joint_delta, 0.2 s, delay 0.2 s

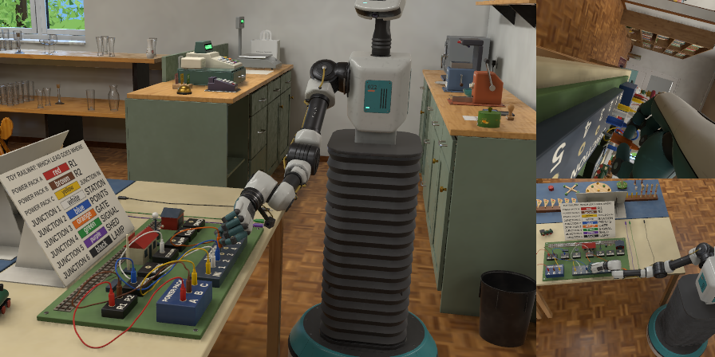R joints 45 6 47 -25 -21 -42, 747 -375 833, 51 -73 -45, 82 57 0, 1, tips 19 35 106, 19 56 107, 7 45 62, -10 44 55, -22 42 51. Torso joints 294. Base. Camera 2216 21 1416, -95 -17 -26, -18 98 2

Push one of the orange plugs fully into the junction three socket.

R493499501487506512499t501507497i502493495m500500500r500500500l500500500
